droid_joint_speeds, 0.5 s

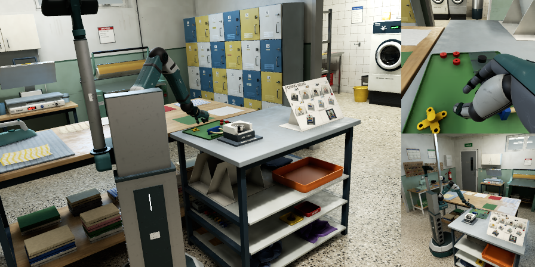R joints 52 35 118 -25 54, 455 -454 72, 64 -3 -77, -5 -100 0, 12, tips 15 28 125, 15 66 126, 7 44 74. Torso joints 641. Base. Camera -1511 136 624, 92 -27 -29, -31 -95 -8

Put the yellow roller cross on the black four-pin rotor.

[-0.10, 0.03, -0.02, -0.01, -0.01, 0.88, 0.000, 0.000, 0.000, 0.000, 0.000, 0.000, 0.000, 0.000, 0.000, 0.000, 0.000, 0.000, 0.000]
